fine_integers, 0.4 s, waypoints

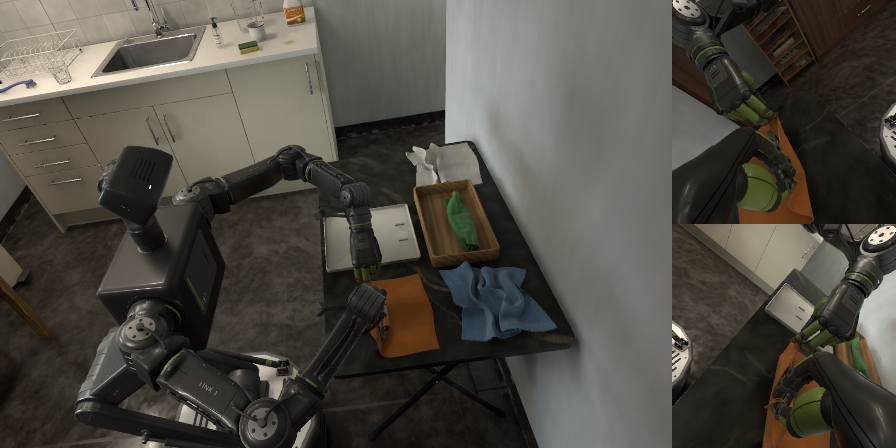R 482 -68 74, 0 -1 -100, 0 100 -1, 0, tips 16 41 123, 23 56 125, 6 55 125, -10 43 56, -22 42 51. L 478 77 73, -1 0 -100, -8 100 0, 0, tips 16 -43 122, 23 -54 124, 6 -54 124, -10 -43 56, -22 -42 51. Base. Camera 546 -771 1029, -10 74 -66, 99 0 -15
48189,-6790,7368,48,31381,-85,0,1600,4121,12277,2281,5609,12474,649,5484,12468,-1044,4264,5584,-2191,4184,5065,47793,7690,7297,1204,-31343,-55,0,1570,-4342,12241,2314,-5432,12448,602,-5374,12367,-1017,-4341,5582,-2181,-4172,5093,0,0,0

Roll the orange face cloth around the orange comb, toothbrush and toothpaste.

50690,-6815,6817,289,31379,-60,58,1626,4875,12010,2226,5189,12346,605,5072,12241,-1007,4131,5646,-2107,4070,5146,50241,7712,6675,1376,-31353,-54,0,1684,-5006,11906,2265,-5113,12292,572,-5129,12207,-1024,-4312,5576,-2111,-4091,5162,-5,-50,-1
